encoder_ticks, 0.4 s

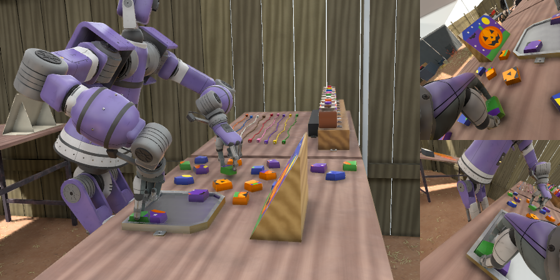R joints 74 90 -85 96 123 -78 -103, 240 -411 880, -25 -5 -97, -20 98 0, 23, tips 15 20 124, 15 73 125, 7 44 68, -11 42 61. L joints 74 39 -86 130 25 -71 57, 366 6 881, 0 0 -100, -81 59 0, 26, tips 15 -18 124, 15 -74 125, 6 -44 68, -10 -40 60. Torso joints 468. Base. Camera 696 -1351 1252, -27 94 -20, 96 26 -6
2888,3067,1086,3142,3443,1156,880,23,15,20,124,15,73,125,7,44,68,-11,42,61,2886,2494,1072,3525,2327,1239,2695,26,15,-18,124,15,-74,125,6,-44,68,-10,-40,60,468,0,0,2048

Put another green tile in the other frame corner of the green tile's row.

2903,3092,1108,3184,3446,1138,910,23,15,20,124,15,73,125,7,44,73,-10,40,66,2968,2597,1052,3624,2495,1353,2490,11,16,-31,122,16,-63,123,6,-44,64,-10,-41,57,468,0,0,2048
